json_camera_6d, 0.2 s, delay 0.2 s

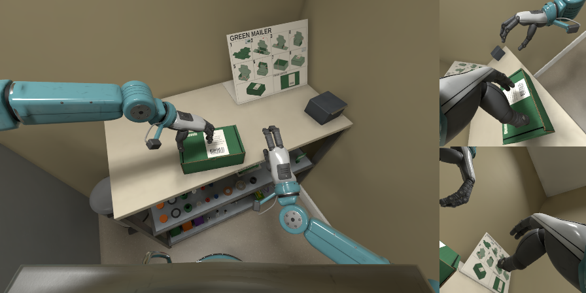R 143 -13 563, -10 -57 82, -9 -81 -57, 62, tips 15 8 124, 21 85 126, 4 85 125. L -75 -8 576, 0 58 82, -91 34 -24, 73, tips 15 -3 124, 21 -91 126, 4 -92 125. Base. Head 0 54. Camera 623, 0 -58 -81
{"right": {"position": [0.143, -0.013, 0.563], "rotation": [-0.991, 0.132, -0.036, -0.088, -0.814, -0.574], "gripper": 0.062, "thumb": [0.015, 0.008, 0.124], "index": [0.021, 0.085, 0.126], "middle": [0.004, 0.085, 0.125]}, "left": {"position": [-0.075, -0.008, 0.576], "rotation": [0.415, 0.744, -0.524, -0.910, 0.340, -0.239], "gripper": 0.073, "thumb": [0.015, -0.003, 0.124], "index": [0.021, -0.091, 0.126], "middle": [0.004, -0.092, 0.125]}, "base": [0.000, 0.000, 0.000], "head": [-0.001, 0.950]}

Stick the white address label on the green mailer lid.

{"right": {"position": [0.143, -0.013, 0.563], "rotation": [-0.991, 0.131, -0.035, -0.088, -0.814, -0.574], "gripper": 0.062, "thumb": [0.015, 0.008, 0.124], "index": [0.021, 0.085, 0.126], "middle": [0.004, 0.085, 0.125]}, "left": {"position": [-0.169, 0.010, 0.538], "rotation": [0.592, 0.654, -0.472, -0.806, 0.481, -0.345], "gripper": 0.073, "thumb": [0.015, -0.002, 0.125], "index": [0.021, -0.091, 0.126], "middle": [0.004, -0.091, 0.125]}, "base": [0.000, 0.000, 0.000], "head": [-0.002, 0.950]}
